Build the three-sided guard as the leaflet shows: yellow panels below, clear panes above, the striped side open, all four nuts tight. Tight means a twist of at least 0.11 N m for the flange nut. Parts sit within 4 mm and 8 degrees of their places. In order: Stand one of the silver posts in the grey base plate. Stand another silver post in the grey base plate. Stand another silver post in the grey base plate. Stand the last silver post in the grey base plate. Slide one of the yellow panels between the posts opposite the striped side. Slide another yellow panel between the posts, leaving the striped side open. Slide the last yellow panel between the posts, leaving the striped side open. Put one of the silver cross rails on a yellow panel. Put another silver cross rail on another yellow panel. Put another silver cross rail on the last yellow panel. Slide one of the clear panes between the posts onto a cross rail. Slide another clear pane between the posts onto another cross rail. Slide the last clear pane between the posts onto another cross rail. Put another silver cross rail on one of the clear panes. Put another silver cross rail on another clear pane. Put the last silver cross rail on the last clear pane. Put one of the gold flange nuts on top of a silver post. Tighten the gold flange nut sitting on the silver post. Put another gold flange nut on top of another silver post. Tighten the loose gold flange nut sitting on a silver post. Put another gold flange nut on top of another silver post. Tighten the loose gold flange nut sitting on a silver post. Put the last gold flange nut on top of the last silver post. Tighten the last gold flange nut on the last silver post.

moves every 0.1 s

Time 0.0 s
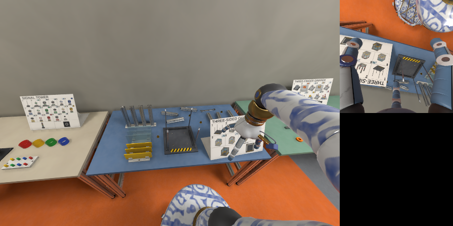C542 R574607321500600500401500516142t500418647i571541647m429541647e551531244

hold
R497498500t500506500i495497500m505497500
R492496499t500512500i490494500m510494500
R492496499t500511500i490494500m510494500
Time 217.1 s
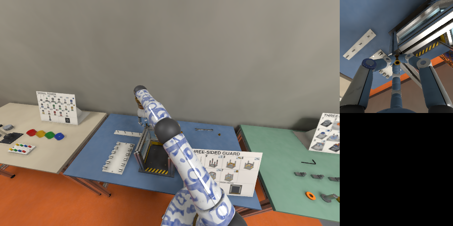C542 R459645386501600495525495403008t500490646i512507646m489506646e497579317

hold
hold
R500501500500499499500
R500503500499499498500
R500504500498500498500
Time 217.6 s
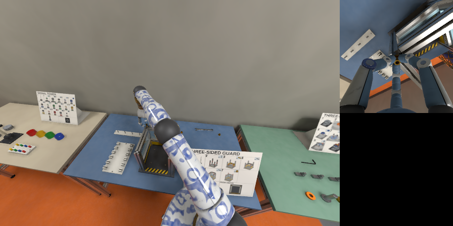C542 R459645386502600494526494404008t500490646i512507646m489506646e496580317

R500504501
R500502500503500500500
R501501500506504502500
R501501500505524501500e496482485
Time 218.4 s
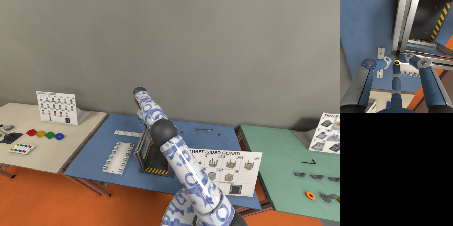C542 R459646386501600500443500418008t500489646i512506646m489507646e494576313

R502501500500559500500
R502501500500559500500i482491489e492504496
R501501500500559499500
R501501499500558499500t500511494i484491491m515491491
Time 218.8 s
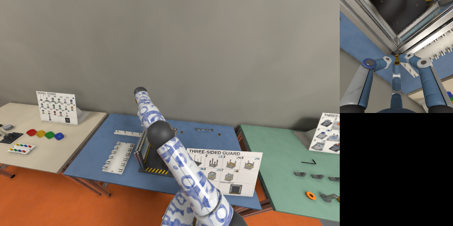C542 R460645386501600499401501489008t500490646i512507646m489507646e491577311

R501501499500558499500
R501501499500559499500
R501501499500559499500
R500501499500558499500
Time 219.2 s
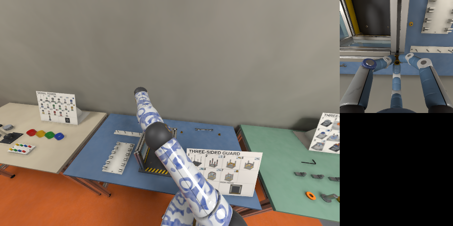C542 R460645385501600499427501568008t500490646i512507646m489507646e489577310

R500501499500558499500e492505497
R500502499499558499500
R500502499499558499500
R500502499500559499500
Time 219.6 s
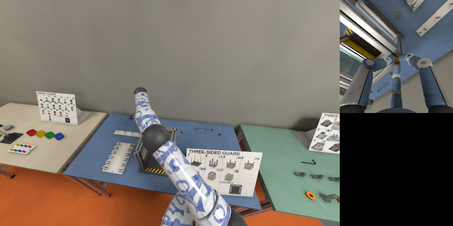C542 R459646385500600499503501600008t500490646i512507646m489507646e487579309

R499502499500559499500e492506496
R499502499500558499500
R499502500499558499500
R499502500499558500500
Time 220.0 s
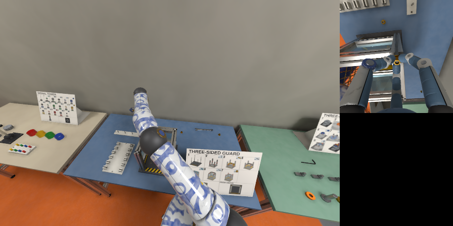C542 R459646385501600499578500563008t500489646i512507646m489507646e485582308

R499502500500558500500
R499502500500558499500e495508499
R499502501499558499500
R499502501499558500500
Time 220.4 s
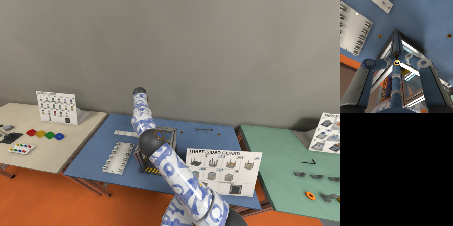C542 R459646385501600500599499484008t500490646i512507646m489506646e483584308

R500502501500559500500t500509495i488493493m512493493
R500502501500558500500t500503499i496497498m504498498e495507499
R500502501500554500500t500499500i501500500m500501500
R500502501500535500500t500499500i501501500m499501500
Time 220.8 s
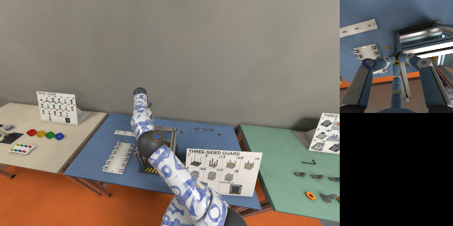C542 R459646386501600500558500418010t500488646i513507646m489508646e482586308

Rt500498500i502501500m498501500
Rt500498500i502502500m497501500
R500501500t500496500i504503500m496501500
Rm496501500
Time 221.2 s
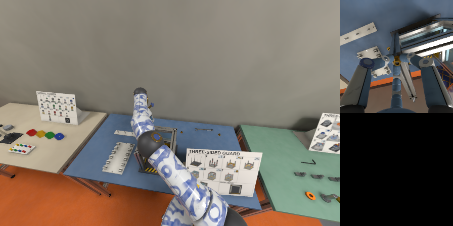C542 R459646386501600500553500415016t500485646i515509646m486509646e482586308

R500500500500496500500
R499497499500477500500t500498500i499500500m499500500
R499495498500456499500
R500496498500446499500t500498500i499499500
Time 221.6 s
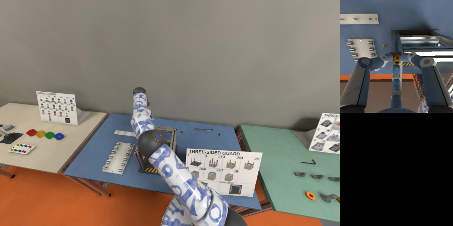C542 R459645385502600500584499445019t500483646i516509646m484509646e482585308

R500498499499444500500e503497500
R500499499499444501500i500500501m500500501
R501500499500444501500
R501500499500443501500
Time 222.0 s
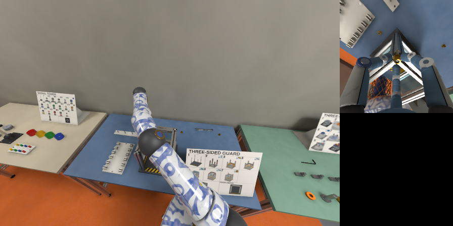C542 R459645385501600500597499525020t500482646i516509647m484509647e483583307

R501500499500444500500e501497500
R501500500500444500500
R501500499500444500500
R501499500500443500500
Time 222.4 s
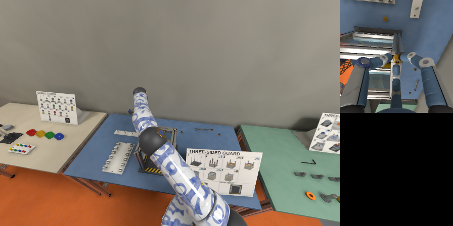C542 R459645385501600501547499588020t500482646i516509647m484509647e485580307

R501499500499444500500
R501500500499444500500
R502499500500444501500e503495501
R501499500500444501500
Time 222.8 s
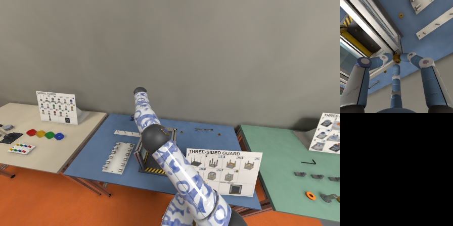C542 R460645385501600500466500594020t500482646i516509647m484509647e487578308

R500500500500444500500
R500500501500444500500
R501499501500444500500
R501499501499444500500
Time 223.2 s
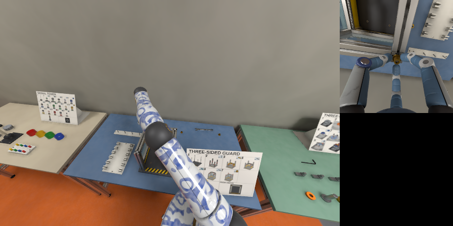C542 R460645385501600500408500539020t500482646i516509647m484509647e490576309

R500500501499444500500e504502505
R500500501500444500500
R499500501500444500500
R500499501500444501500
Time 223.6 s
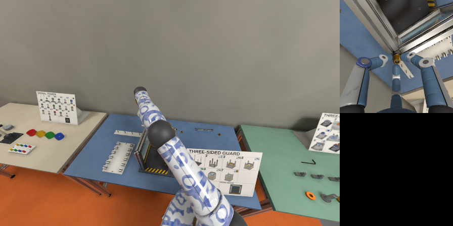C542 R459645386501600499409501458020t500482646i516509647m484509647e492577311

R499500501500444501500
R499499500500444500500
R499499500500448500500t500502501i497498500m503498500e502501502
R500501500500467500500t500504501i495497500m505497500
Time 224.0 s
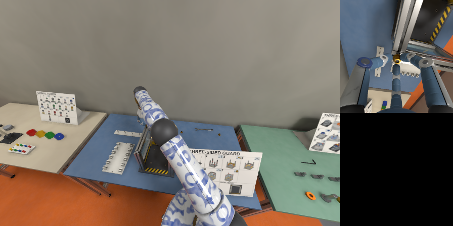C542 R459645386501600499458500409019t500482647i515509647m484509647e494576313

R500502499500487500500t500505500m505497500
Rt500506500i495497500m505497500
R500500500500504500500t500502499i497498499m503499499
R500501500500524500500t500505497i492496495m508496495
